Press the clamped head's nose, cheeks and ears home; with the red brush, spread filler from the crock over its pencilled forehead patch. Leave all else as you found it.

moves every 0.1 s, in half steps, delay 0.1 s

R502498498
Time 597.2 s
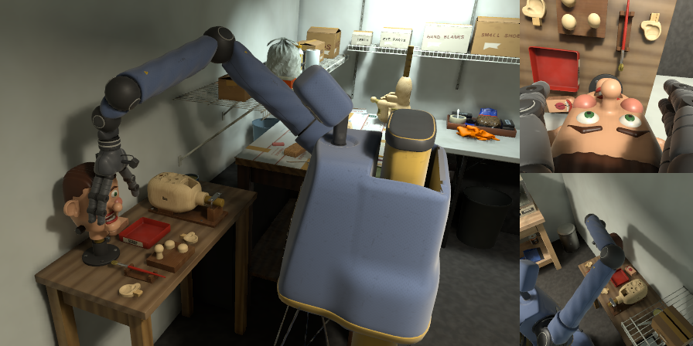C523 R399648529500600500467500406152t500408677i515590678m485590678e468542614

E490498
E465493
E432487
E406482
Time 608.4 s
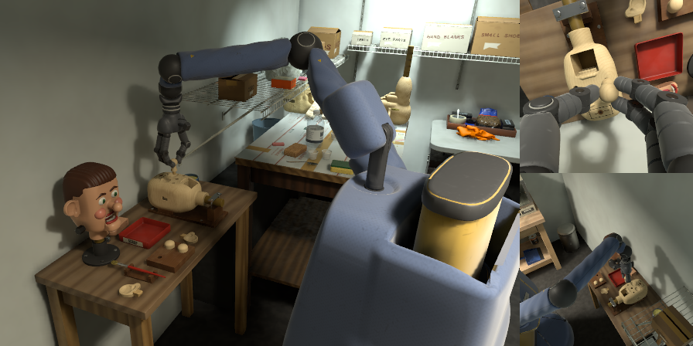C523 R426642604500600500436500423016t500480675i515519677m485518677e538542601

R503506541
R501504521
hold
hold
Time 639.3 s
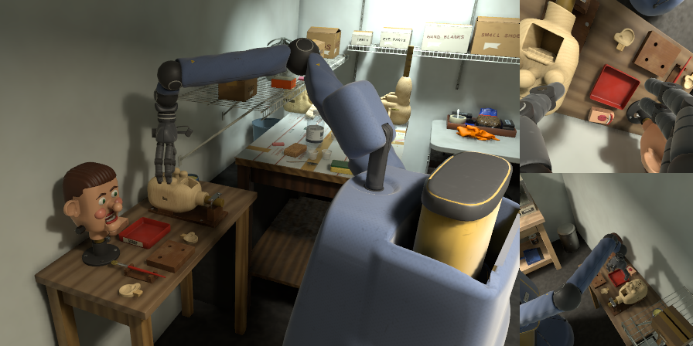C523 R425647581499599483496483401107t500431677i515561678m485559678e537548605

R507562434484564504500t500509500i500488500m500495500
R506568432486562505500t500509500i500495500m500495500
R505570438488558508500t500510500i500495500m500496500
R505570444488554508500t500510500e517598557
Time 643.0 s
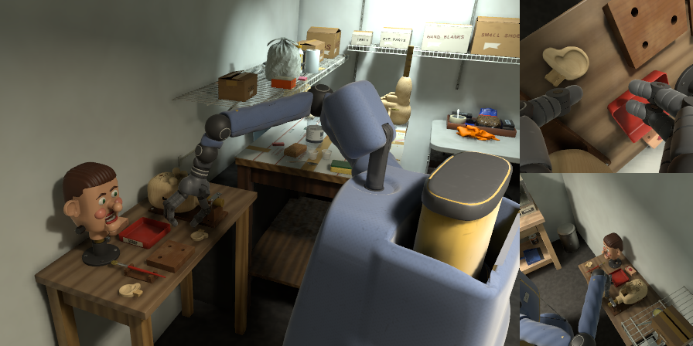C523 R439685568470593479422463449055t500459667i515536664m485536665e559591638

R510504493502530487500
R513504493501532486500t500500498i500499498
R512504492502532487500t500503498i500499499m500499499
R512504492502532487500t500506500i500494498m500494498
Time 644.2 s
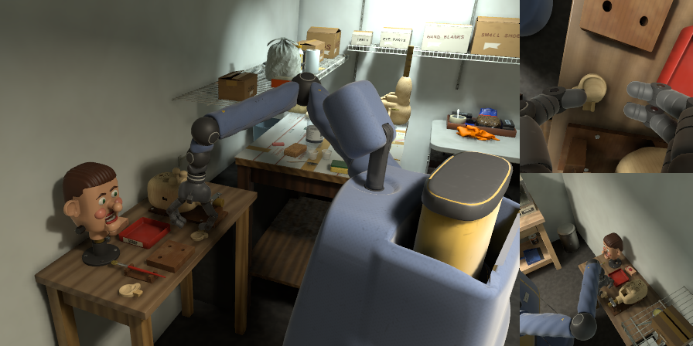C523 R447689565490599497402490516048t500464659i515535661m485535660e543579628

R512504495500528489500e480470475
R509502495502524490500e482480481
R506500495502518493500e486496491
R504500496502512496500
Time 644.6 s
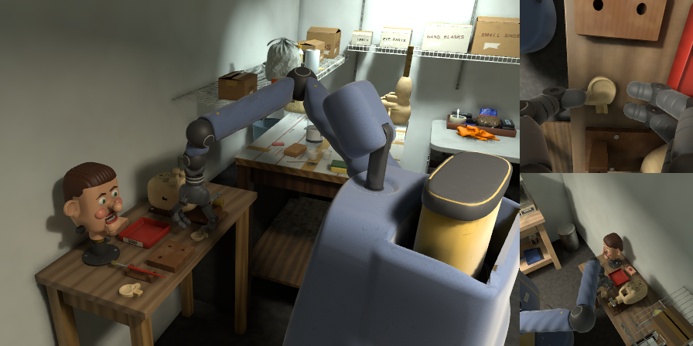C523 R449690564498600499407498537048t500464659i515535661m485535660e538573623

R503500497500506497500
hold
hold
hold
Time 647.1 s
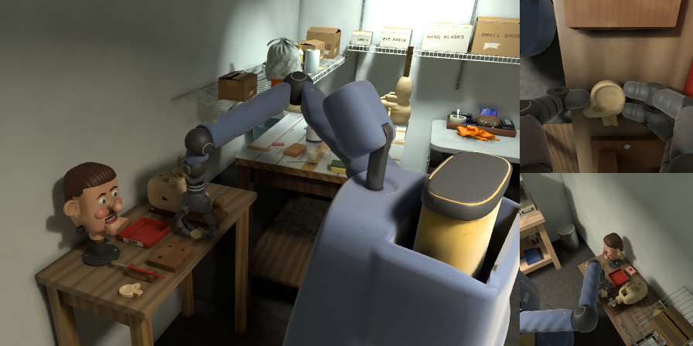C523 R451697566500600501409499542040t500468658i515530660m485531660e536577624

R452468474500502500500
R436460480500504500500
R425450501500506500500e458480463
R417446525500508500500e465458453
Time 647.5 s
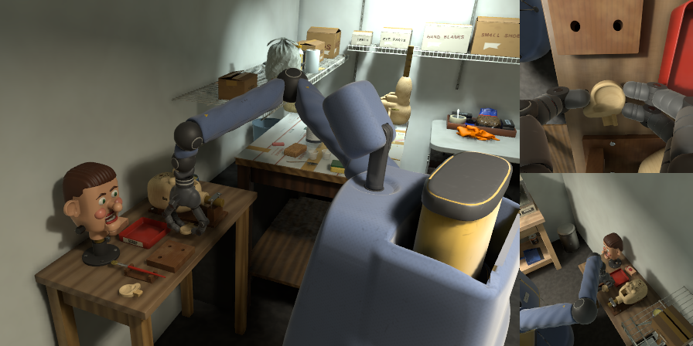C523 R441690561500600500410500544040t500468658i515530660m485531660e529574618

R422452548500508500500e474452454
R428460561501508501500e477472467
R439472567501508501500e480494481
R449486563501506501500e481506488
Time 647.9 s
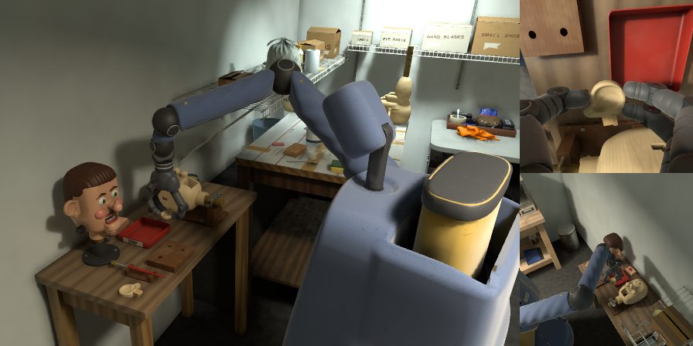C523 R424680570501600500413501549040t500468658i515530660m485531660e523565608

R457496553501506501500e479514492
R464504541e478516493
R473512530503504503500e479518495
R479516519
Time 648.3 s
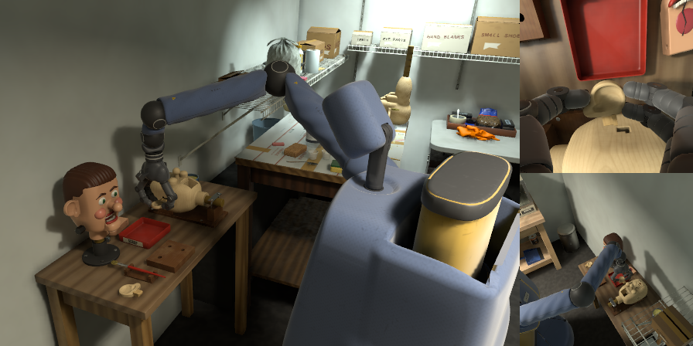C523 R414679583501600499415501553040t500468658i515530660m485531660e518566606

R490510507
hold
hold
hold
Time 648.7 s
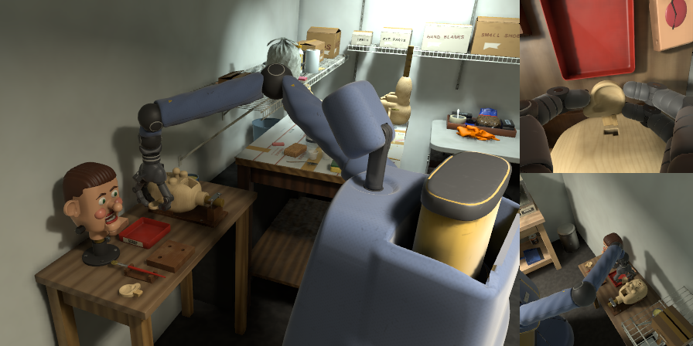C523 R411681586500600500416500554040t500468658i515530660m485531660e517568606

hold
R503498500500502500500
R504498504
R505498509499502499500
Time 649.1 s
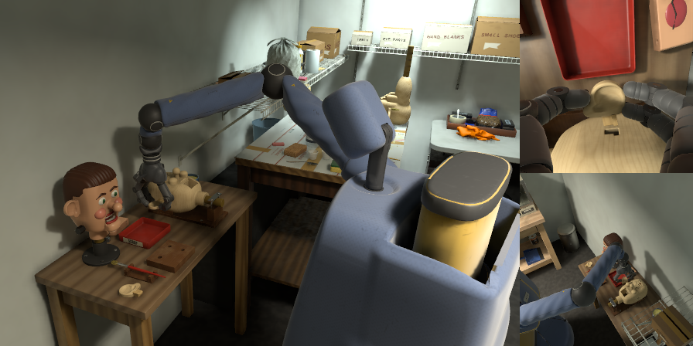C523 R411681586500600500416499555040t500468658i515530660m485531660e517568606

R505498509
R504498507
R504496504
R504496504
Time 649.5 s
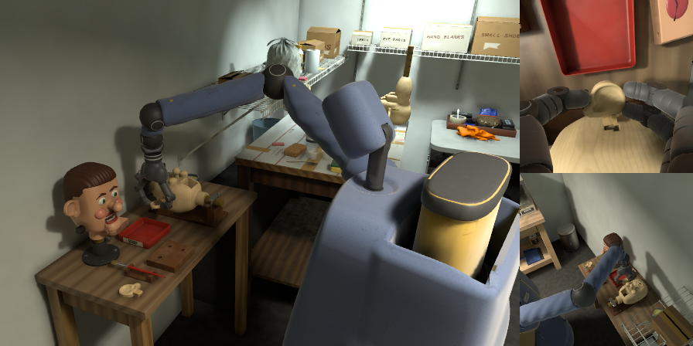C523 R412682588500600500417500555040t500468658i515530660m485531660e518569607

R504496504
R503498506
R503498506
R503498503501496499500
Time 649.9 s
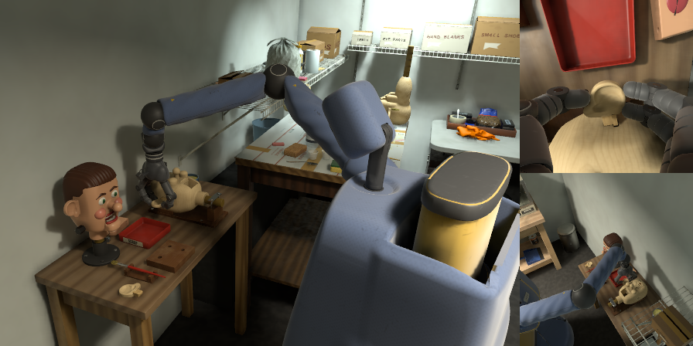C523 R412681589500600500417500555040t500468658i515530660m485531660e518569607

R503496503501494499500
hold
hold
hold
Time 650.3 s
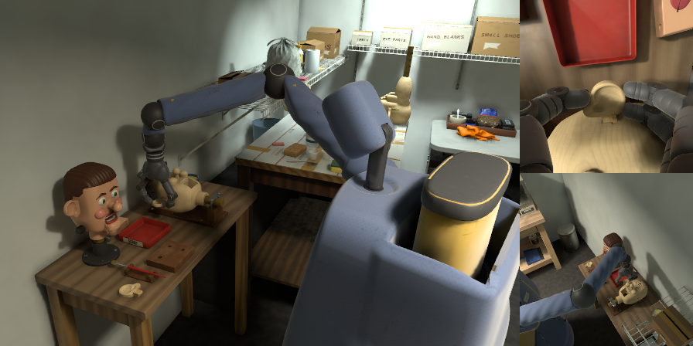C523 R413682591501600500415501553040t500468658i515530660m485531660e519569607

R501496501500492500500
R503496506500484500500t500503500m500496499
R502496509501482501500
R501498507501482501500
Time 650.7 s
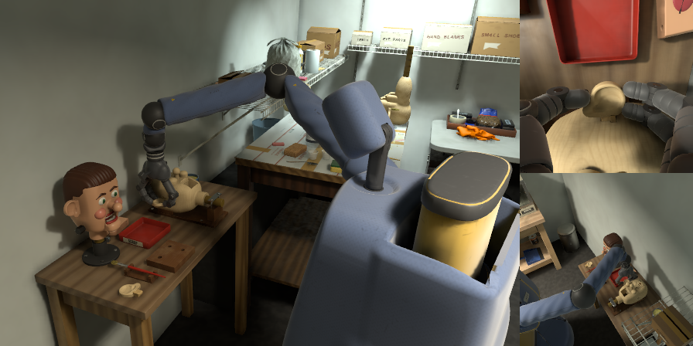C523 R413681591501600500412501548040t500468659i515530660m485531660e519568607

R503498506500482500500e497496497
R503498506500484500500
R501498507
R502498509t500504498i500498500
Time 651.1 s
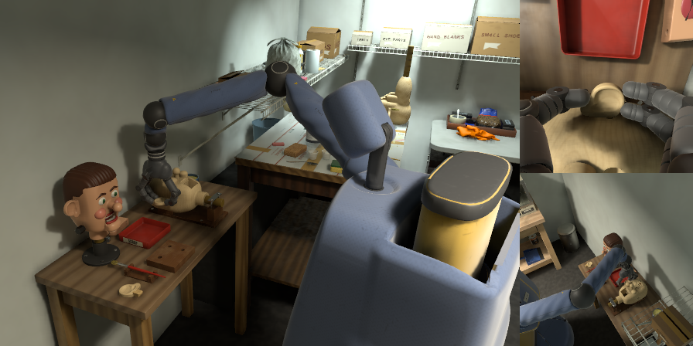C523 R413681593500600500407500536039t500467660i515529659m485530660e520566607

R504498510
R505500512
Rm500498499
hold
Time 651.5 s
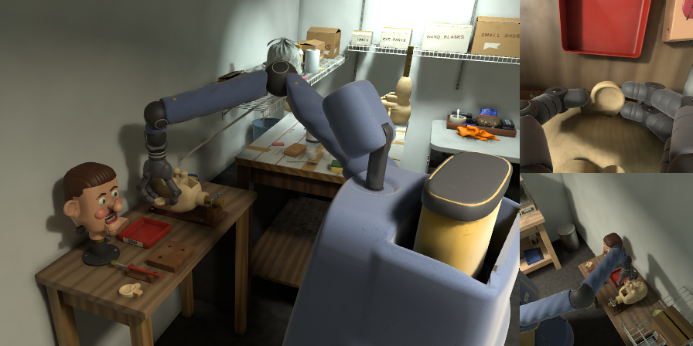C523 R414681593500600500407500536040t500466660i515528660m485529660e520566608

Rt500506498
R502498509499498499500
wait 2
R500500503t500505498m500499500
R497500497t500502500i500499500
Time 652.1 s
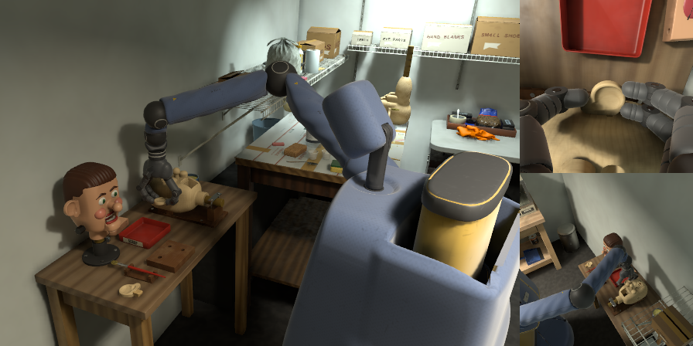C523 R414681594500600500406500535040t500466660i515528660m485529660e520567608

R499498496t500499501i500501500m500501500
R497498494t500498503i500502500m500502500
R498498491t500497506i500504500m500504500
R496498490t500498505
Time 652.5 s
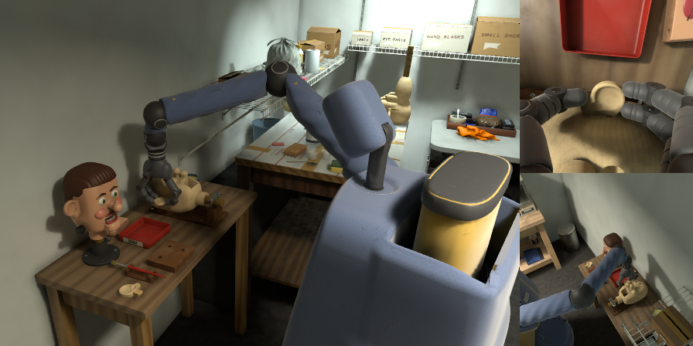C523 R413681593501600500406501535043t500464661i515529660m485530660e520567607

R499498493t500499503i500503500m500503501
Rt500500497i500505503m500503503
Rm500503503
hold
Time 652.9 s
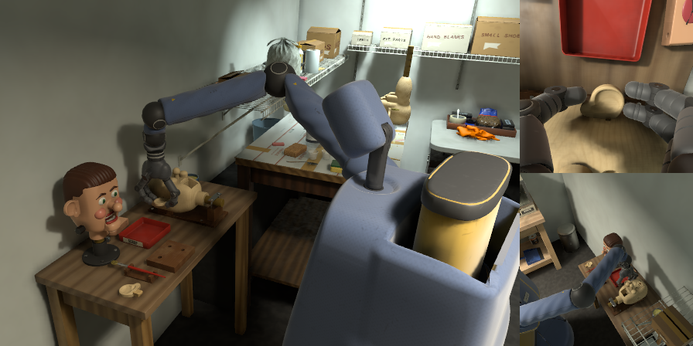C523 R413682592501600500406501535048t500463665i515533660m485534661e519567607

R500492494t500498501i500505506m500504506
R498472491t500493510i500511515m500511515
R499450487t500489514e501476483
R511440476e511466485
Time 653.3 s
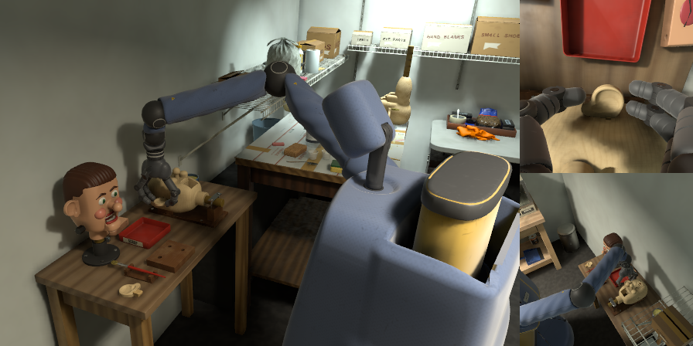C523 R413679592501600500406501535058t500460665i515541669m485541669e519566606

R524434464501498501500i500502503e520462489
R530426450500496500500m500500501
R532416438499494499500
R530410421500492500500
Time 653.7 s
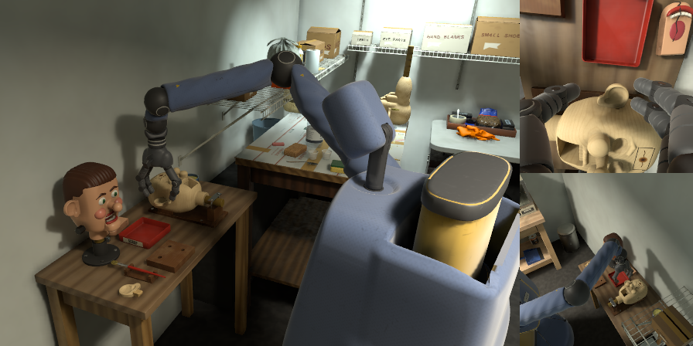C523 R417665585500600500406500534074t500451677i515548678m485547678e524556604

R528412409501492499500e514442462
R523418398500492497500e511424438
R517424389499492499500e504432436
R513436384499492499500e495456447
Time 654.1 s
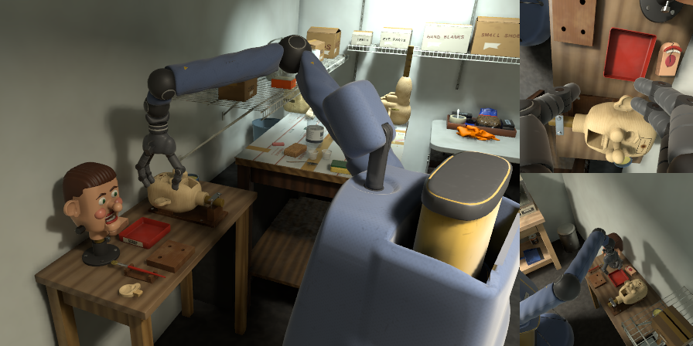C523 R423647566500600501404500528074t500451677i515548678m485547678e529542595

R508448379499490499500e484470450
R499470375499490499500e471482451
R494488372499490499500e459494453
R488514372499490499500e448508455
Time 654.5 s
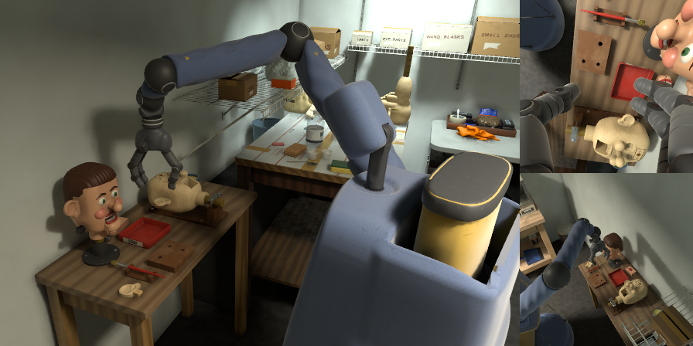C523 R425636540500600501402500521073t500451677i515548678m485547678e527533583

R482540378497490500500e438520459
R479566392497490500500
R478584409500492500500
R476600424499494501500e427558477
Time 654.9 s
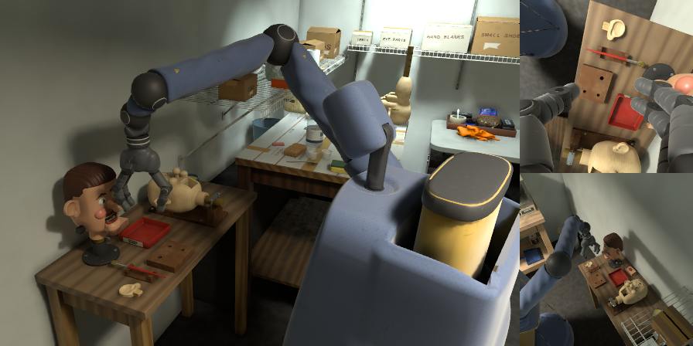C523 R422644514501600500401501514073t500451677i515548678m485547678e514536573

R476606438499496501500e430568486
R478600455499496501500e434578499
R480592467e442572499
R483582475499498501500e455558495
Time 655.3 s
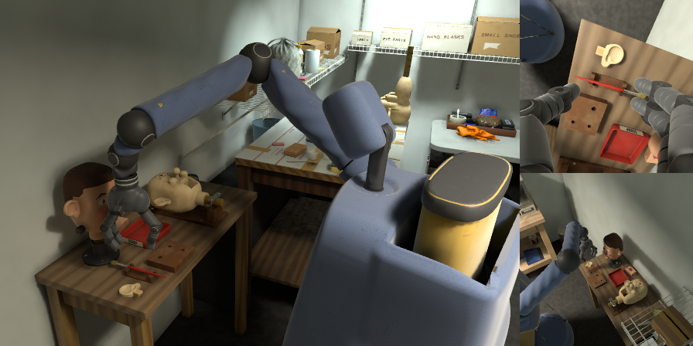C523 R416667501501600500400501510073t500451677i515548678m485547678e498550568

R487570480
R489554483500498503500
R491542487
R496524493
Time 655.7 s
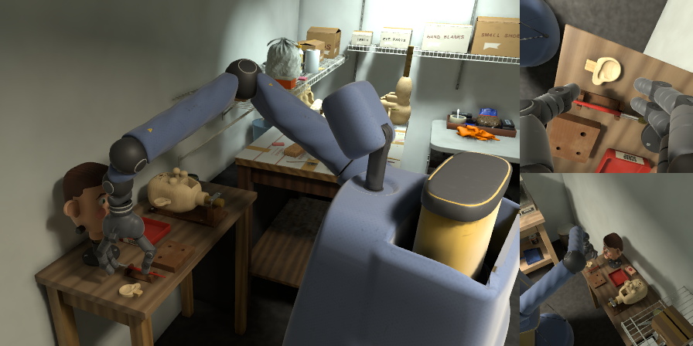C523 R413683496501600500400501508073t500451677i515548678m485547678e490561567

R500506497500500500500
hold
hold
R500520500
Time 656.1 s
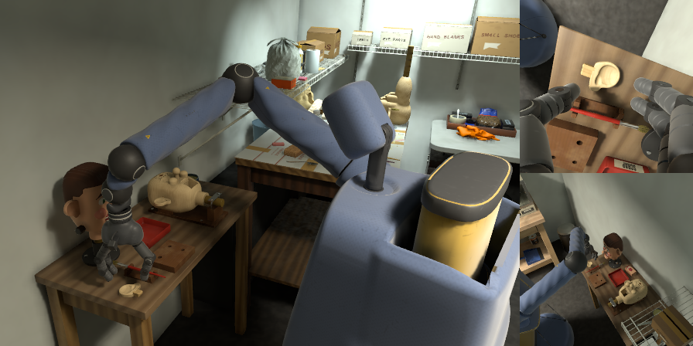C523 R412686495501600500400501508073t500451677i515548678m485547678e489563566

R499542501e487524504
R499544501
R499530499
R496514496501500501500
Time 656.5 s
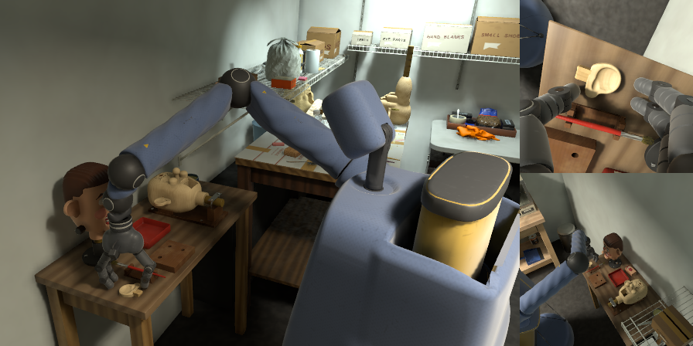C523 R412694496501600500400501508073t500451677i515548678m485547678e486567567

R493502493
R492500480
R493500469
R490498463
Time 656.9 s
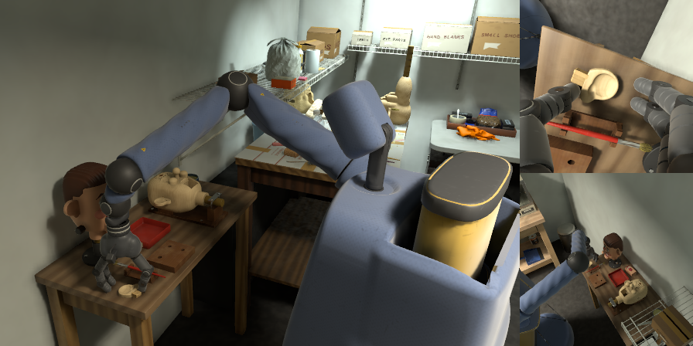C523 R410695493500600500400500508073t500451677i515548678m485547678e485568565

R487498463
R483498467e484504468
R477498469
R473498473
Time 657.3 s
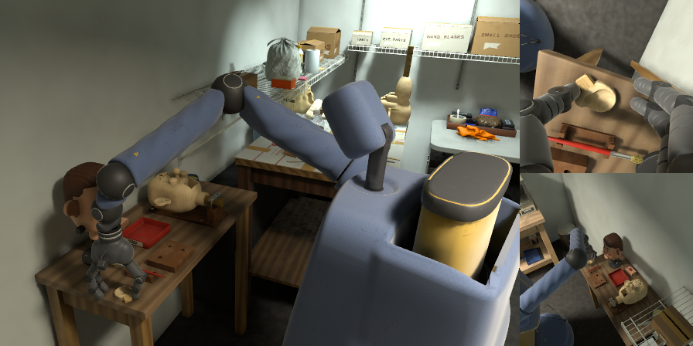C523 R407695486500600500400500508073t500451677i515548678m485547678e481569559

R468498480
R467498485
R471498489
R483498494
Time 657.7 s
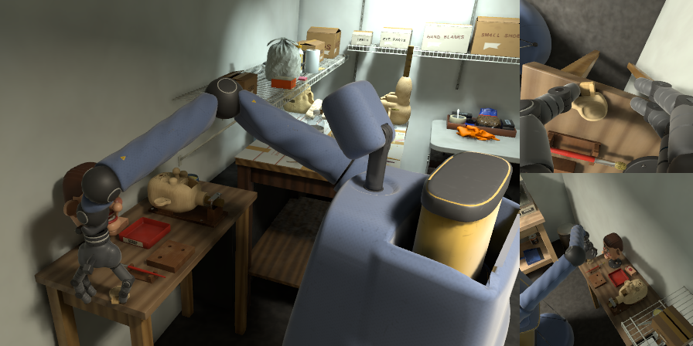C523 R400695482501600500400500508073t500451677i515548678m485547678e478571552

hold
R504490502
R510482502t500504495i500496496m500496495
R512472508t500509489i500488484m500488483e514482512
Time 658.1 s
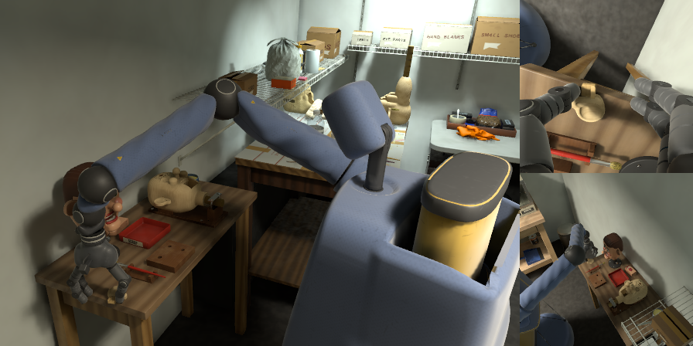C523 R399694481500600500400500508073t500452677i515548678m485547678e477571550

R516470515500498500500t500511484i500488484e518478516
R527482527t500508494i500499500m500500501e519486532
R534498534500498500500t500499500i500500497m500500497e519496545
R531506534500498500500t500499499i500499496m500499496e517500542
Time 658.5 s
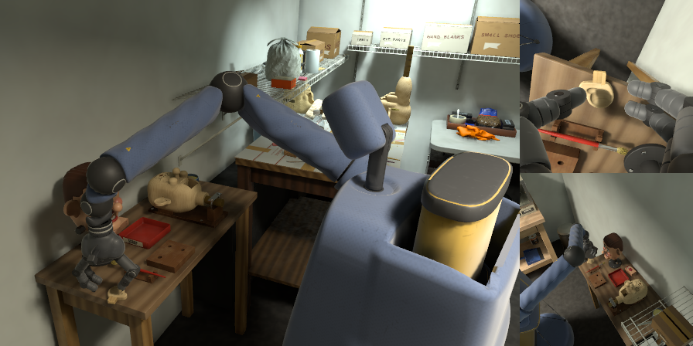C523 R403690486500600500400500507053t500463664i515538668m485539668e481567554

R523504525500498500500m500496493e513500529
R514500512t500502496i500501500m500501500
Rt500502499i500499500m500499500
Rt500501499i500500499m500499499
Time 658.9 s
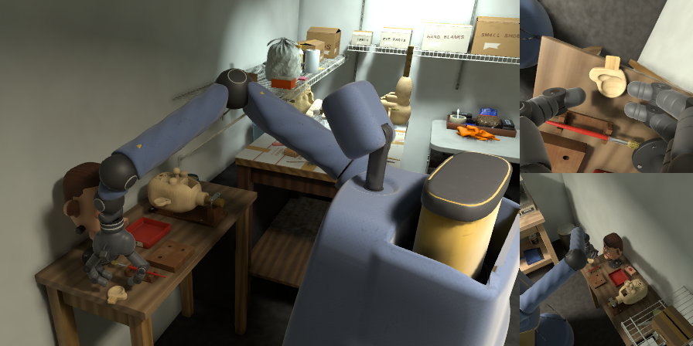C523 R407691491499600500400499506051t500463662i515536663m485536663e484566561

Rt500500501i500499499m500499499
R500500497500498500500t500502500i500498499m500498499
R496510496500488500500t500500499i500500499m500501500
R492522494501478499500t500500497m500500499
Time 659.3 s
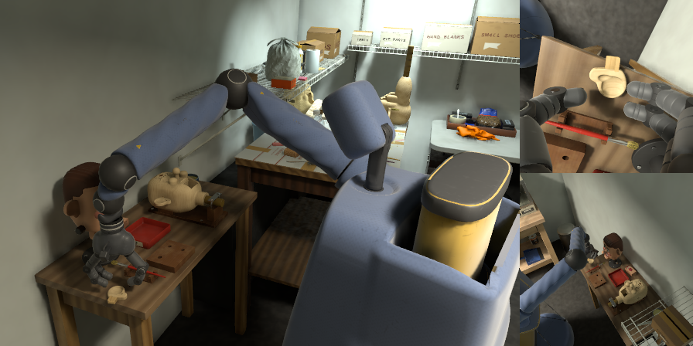C523 R407691491499600500400499504048t500464662i515535661m485534661e484566561

R490528495500478497500
R492528494500482500500
R496526496500488500500
R500522497
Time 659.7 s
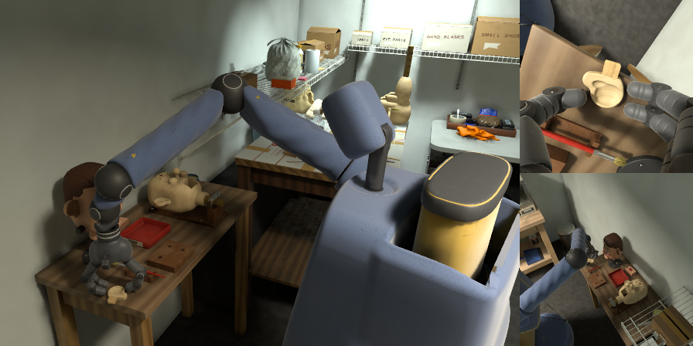C523 R405698490501600500401501489049t500463659i515535661m485535661e481569558

R501512499
hold
Ri500501501m500501501
R501500499500500500500
Rt500504499i500496500m500496500
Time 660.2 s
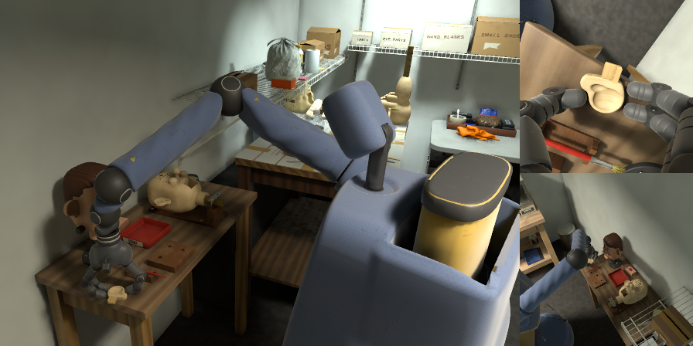C523 R405700490501600500401501488048t500463659i515535660m485534660e480571558

Rt500505499i500495500m500495500
Ri500495500m500495500
Rt500505500i500495500m500495500
Rt500501500i500501500m500495500
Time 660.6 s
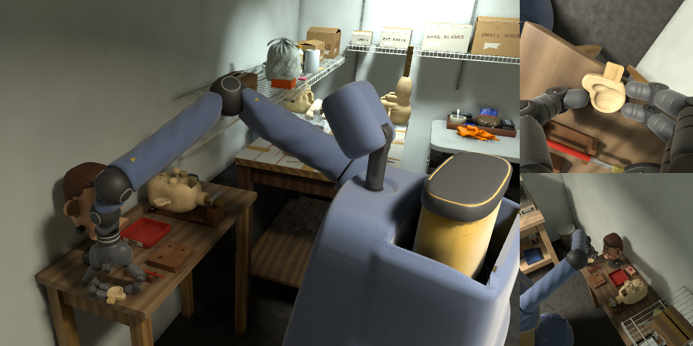C523 R405700490500600500401500488041t500467658i515532660m485530660e480571558

Rm500495500
Rt500501500i500499500m500500499
Rt500504499i500497500m500500499
hold
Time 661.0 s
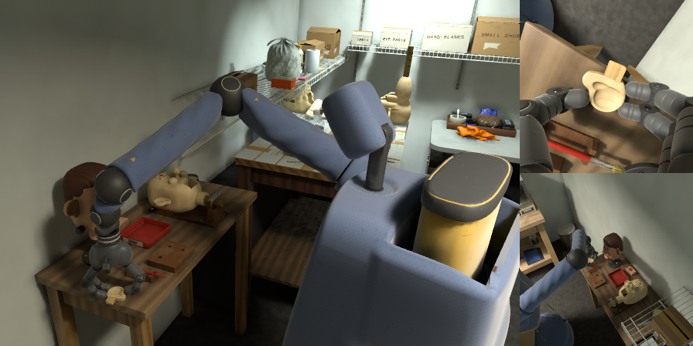C523 R405700490500600500401500488039t500467659i515532660m485526660e480571558

Rm500499500
Ri500496500
Rm500498500
hold
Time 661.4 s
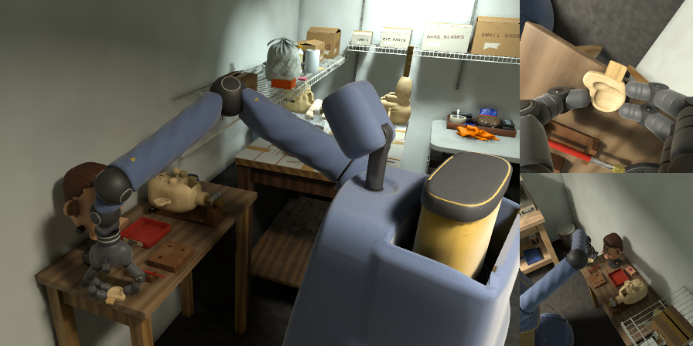C523 R405700490500600500401500488038t500469659i515532660m485527660e480571558

Rt500503499i500496499
R504494502e501496499
R504488504e506490500
R504480507
R505478509
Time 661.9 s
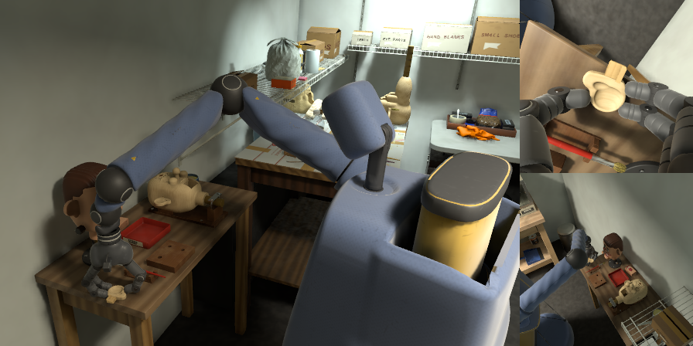C523 R405699490501600500401501488037t500469659i515531660m485527660e481569558

R515476516
R527474524
R543468534
R555462545501502501500e546468553
